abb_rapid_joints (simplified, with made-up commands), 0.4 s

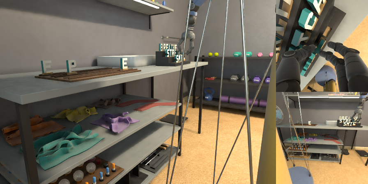R joints 100 78 -138 83 -42 4 -117, 624 -820 900, 18 0 -98, -81 -57 -15, 22, tips 0 -32 176, 15 26 178, -15 0 172. Torso joints 911. Base. Camera -118 645 906, 64 -74 -21, -76 -65 -2
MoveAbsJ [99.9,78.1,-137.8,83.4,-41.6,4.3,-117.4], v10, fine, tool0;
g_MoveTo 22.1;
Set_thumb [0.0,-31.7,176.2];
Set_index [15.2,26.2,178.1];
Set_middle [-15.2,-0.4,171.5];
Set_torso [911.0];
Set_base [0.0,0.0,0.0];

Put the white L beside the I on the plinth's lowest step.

MoveAbsJ [99.9,78.0,-137.8,83.4,-41.6,4.3,-117.3], v10, fine, tool0;
g_MoveTo 7.1;
Set_thumb [0.0,-29.3,175.7];
Set_index [15.2,26.8,178.2];
Set_middle [-15.2,-2.5,170.8];
